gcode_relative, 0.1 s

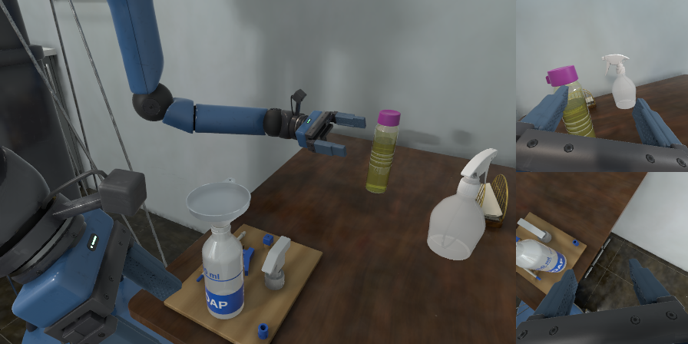R 532 -219 164, 44 37 -82, 65 -76 0, 76. L 549 377 150, 98 -18 8, -14 -91 -38, 94. Base. Camera 721 -364 444, -44 77 -47, 87 49 0

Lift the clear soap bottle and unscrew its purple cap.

T2 G91 G1 X2.5 Y17.1 Z-10.9 A-4.6 B4.6 C-1.2 S93.9
